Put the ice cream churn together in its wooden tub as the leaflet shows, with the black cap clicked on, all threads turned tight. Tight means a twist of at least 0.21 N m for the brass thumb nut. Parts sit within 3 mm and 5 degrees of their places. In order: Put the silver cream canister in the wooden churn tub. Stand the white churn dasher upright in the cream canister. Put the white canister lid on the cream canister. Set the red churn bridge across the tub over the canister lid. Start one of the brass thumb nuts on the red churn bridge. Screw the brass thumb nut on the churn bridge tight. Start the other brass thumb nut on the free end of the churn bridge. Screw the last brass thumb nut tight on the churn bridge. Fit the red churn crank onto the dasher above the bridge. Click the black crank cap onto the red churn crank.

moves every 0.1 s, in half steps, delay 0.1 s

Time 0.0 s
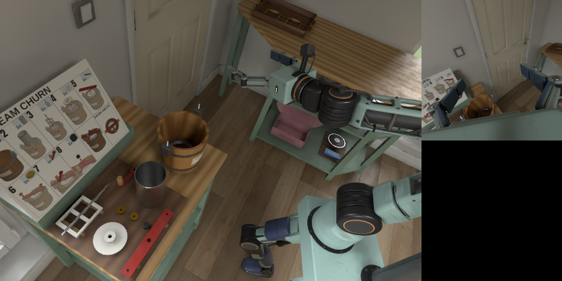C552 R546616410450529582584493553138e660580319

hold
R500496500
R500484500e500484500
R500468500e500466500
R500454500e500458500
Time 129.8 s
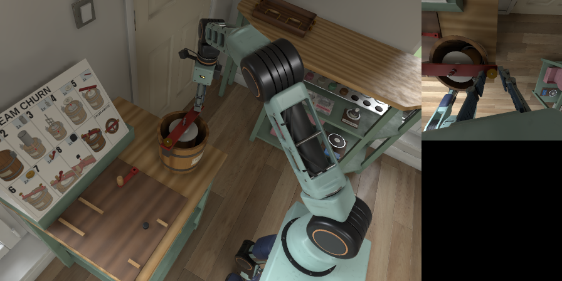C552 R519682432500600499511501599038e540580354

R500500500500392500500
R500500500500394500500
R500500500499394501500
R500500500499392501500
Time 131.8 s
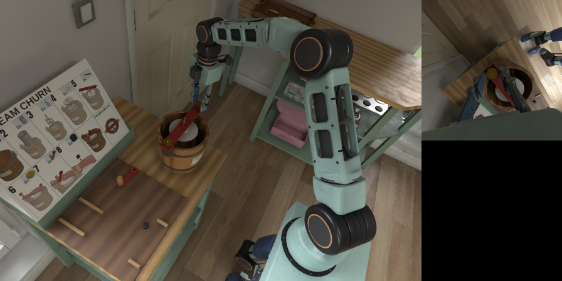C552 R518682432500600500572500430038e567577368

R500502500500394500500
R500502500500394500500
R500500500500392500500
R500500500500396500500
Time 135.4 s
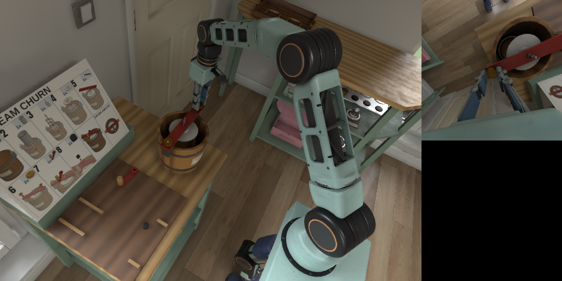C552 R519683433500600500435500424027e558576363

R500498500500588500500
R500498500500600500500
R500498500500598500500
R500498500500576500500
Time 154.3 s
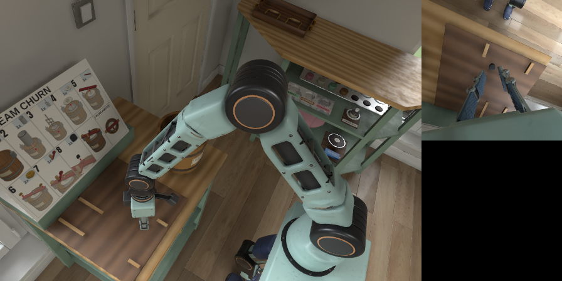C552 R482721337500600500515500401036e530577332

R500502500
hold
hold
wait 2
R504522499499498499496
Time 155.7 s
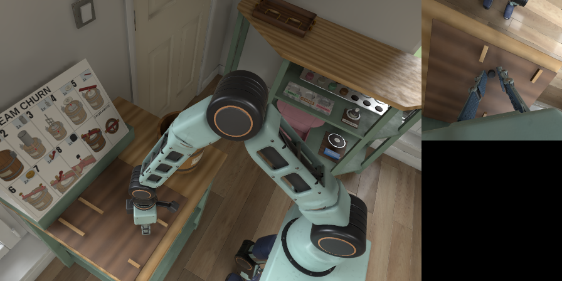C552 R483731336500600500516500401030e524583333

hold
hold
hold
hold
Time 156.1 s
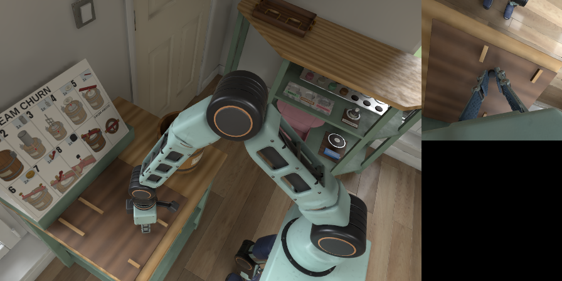C552 R483732336500600500515500401019e524583333

hold
hold
R500476500500502500500
R500450500
R500422500500506500500
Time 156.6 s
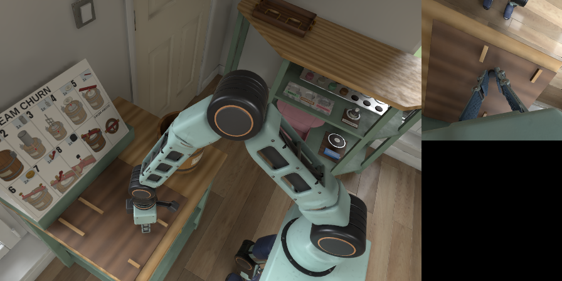C552 R483730336500600500515500401018e525582333

R500406500500512500500
R500396500500514500500
R501394501499514499500
R505398514499516499500
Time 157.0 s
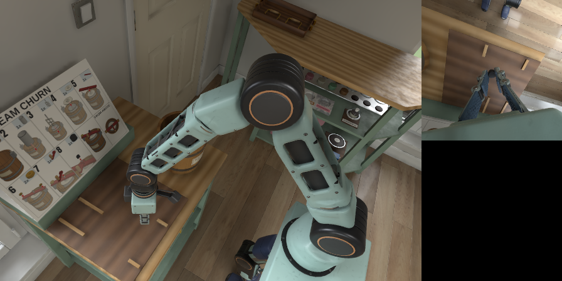C552 R483710336499600500508500400018e537570330

R508402528499518499500
R513412551499518499500
R517422570500518500500
R521440583500518500500
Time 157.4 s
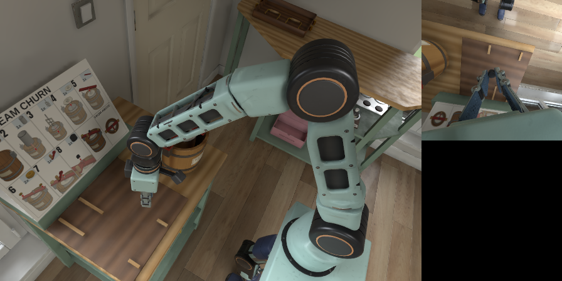C552 R485689342499600500495500400018e550560327

R523450591501516499500
R523460597500516497500
R526468600501516499500
R526474600500516500500
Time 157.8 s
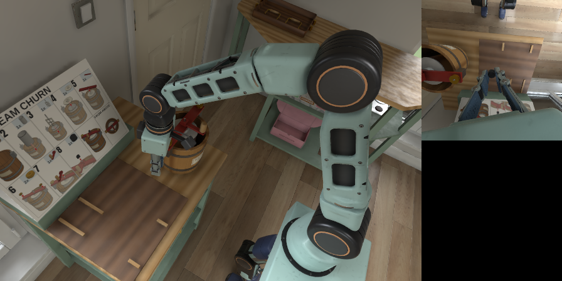C552 R490677361500600500482500402018e557558330

R526478600500514500500
R526482602501514499500
R526484602503514500500
R526486602503516500500
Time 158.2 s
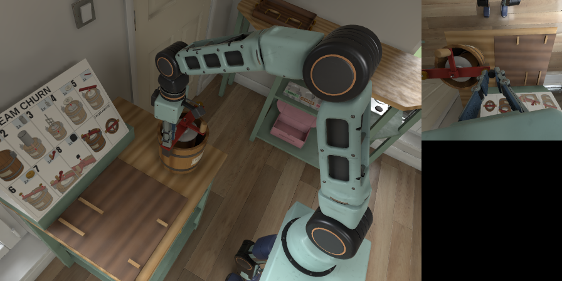C552 R496672384500600499471499404018e558560337

R526490600501516501500
R522500590500516500500
R518508571500514500500
R510514546503508500500
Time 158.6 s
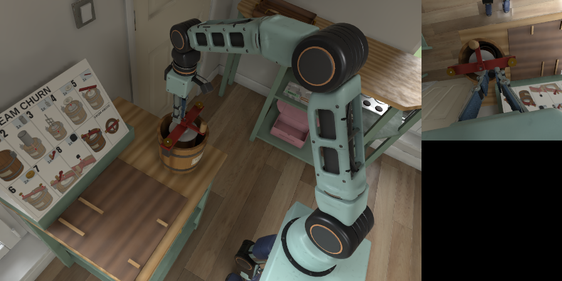C552 R501669403500600500461499408018e557564346

R505516520503504500500
R501512504
R500508500500502500500
hold
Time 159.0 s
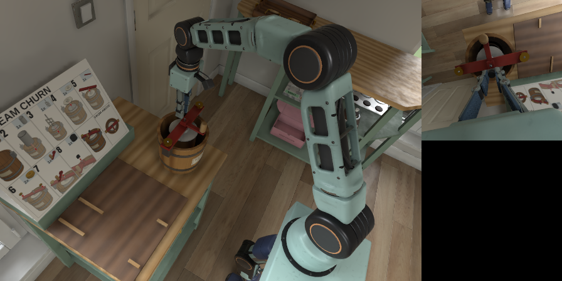C552 R503672411500600500456500410018e556567350

R500500500
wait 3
R501502499
R506504497
R507504496
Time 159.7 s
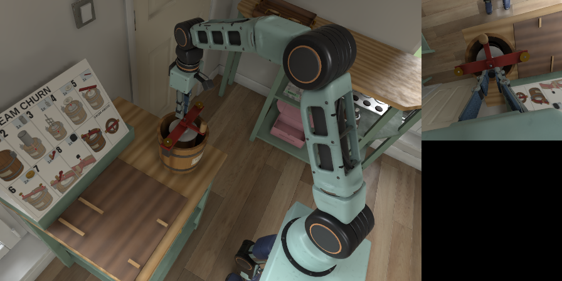C552 R503673411500600500456500410018e556567350

R507504496
R507506496
R509506497
R509506497
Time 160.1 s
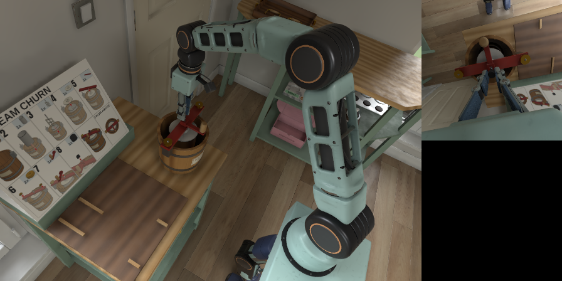C552 R505674410500600500456500410018e557566349

R506506497
R503508497
R501510499
R500512500
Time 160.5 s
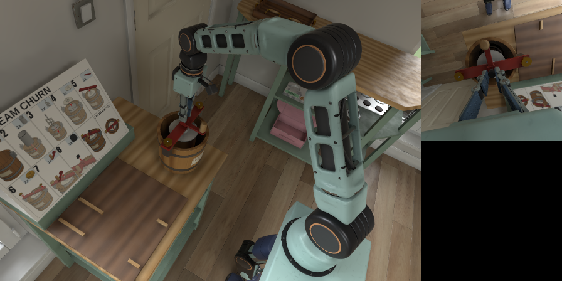C552 R506676410500600500456500410018e557566349

R500510500
R500510500
R500510500
R500512500
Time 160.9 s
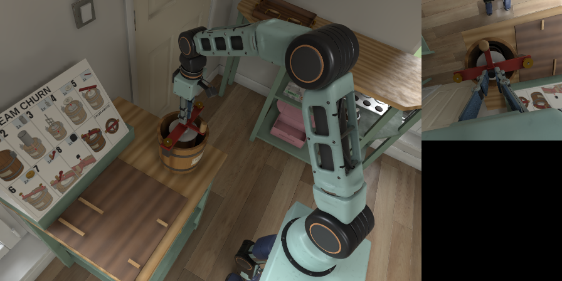C552 R506678409500600500456500410018e557566350

R500516500
R499520501
R499502501
hold
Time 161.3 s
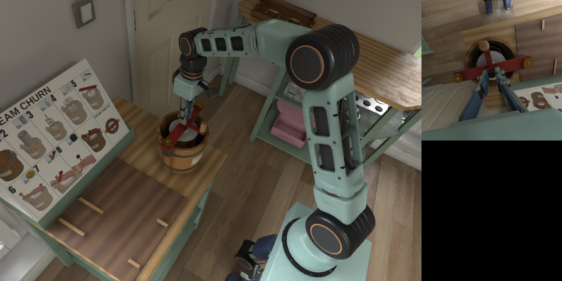C552 R507678409499600500456500410018e557567350

hold
hold
hold
hold
R500502500500500500515
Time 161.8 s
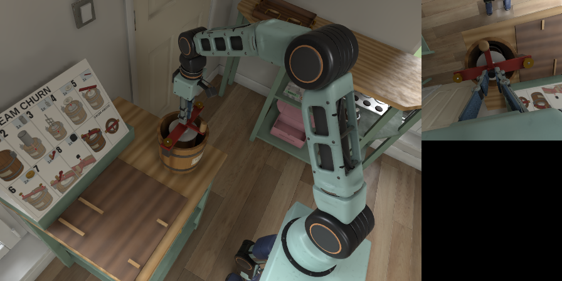C552 R506678410500600500456500410018e557567350

hold
hold
hold
hold
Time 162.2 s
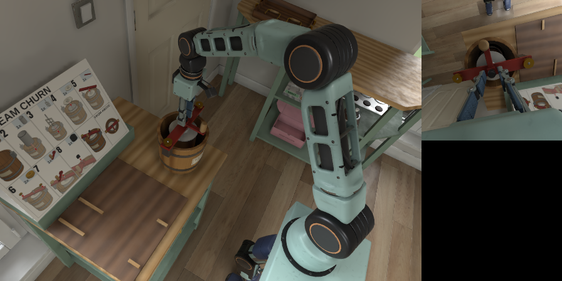C552 R507678410500600500456500410034e557567350

hold
R499478499
R502454496501500501510
R510438488510500507500
R520434478518500513522
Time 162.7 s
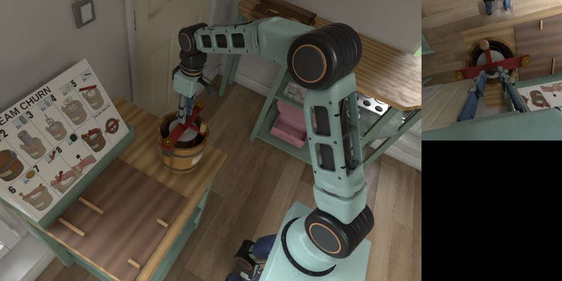C552 R506675410500600500456500410034e558565348

R528432468524500519500
R529434467524500522514
R528440468522500520500
R522448474519500517507
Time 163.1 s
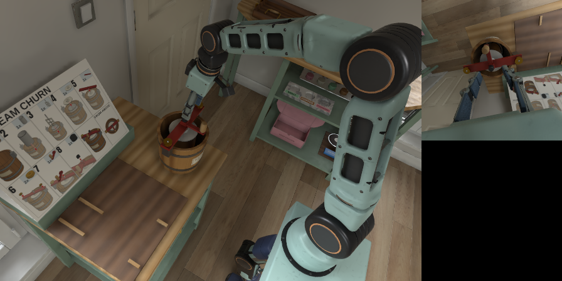C552 R512659403486598517455509411062e573553330

R515464481514500512500
R509478489508500506500
R504490496503500503500
R501496499501500501500
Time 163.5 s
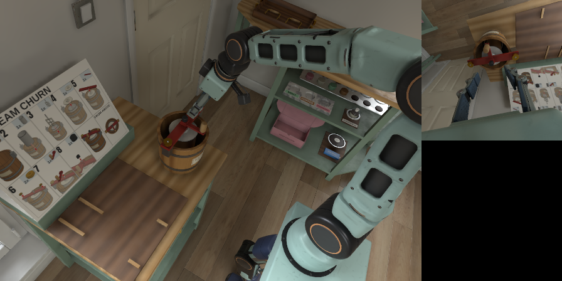C552 R515650399477593528454515413069e583549317

R501500499
hold
hold
hold
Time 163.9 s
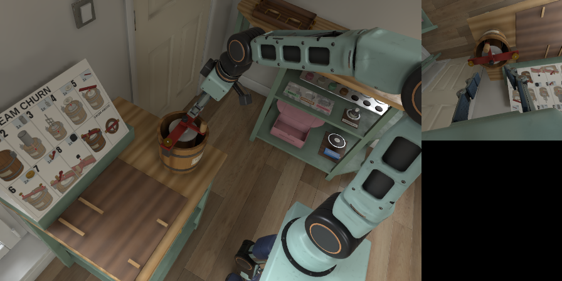C552 R516650398476593529454515413069e584549316

hold
hold
hold
hold
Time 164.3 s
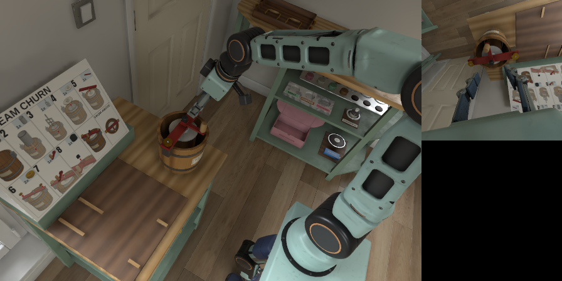C552 R516650398476593529454515413069e584549316

hold
hold
hold
hold
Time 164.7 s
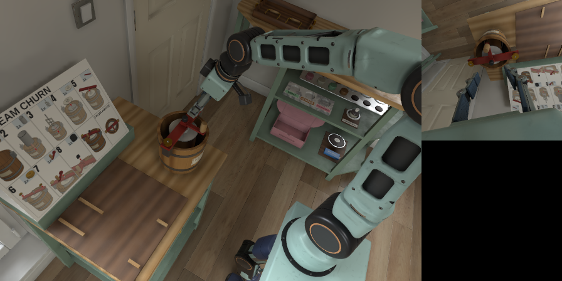C552 R516650398476593529454515413069e584549316

done
